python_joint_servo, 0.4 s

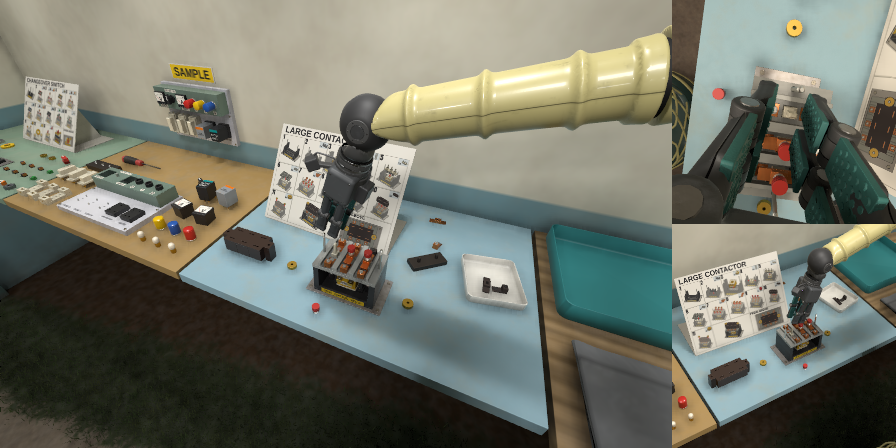R joints 124 17 71 108 -63 -57 5, 618 182 199, 7 28 -96, 97 -23 1, 22. Torso joints 567. Base. Camera 133 26 580, 76 23 -60, 29 -96 0
arm.servo_j([2.160, 0.292, 1.236, 1.882, -1.097, -0.997, 0.093])
arm.gripper.move(0.022)
torso.move(0.567)
base.move(0.000, 0.000, 0.000)

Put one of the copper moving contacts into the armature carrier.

arm.servo_j([2.253, 0.314, 1.203, 1.686, -0.984, -1.189, 0.190])
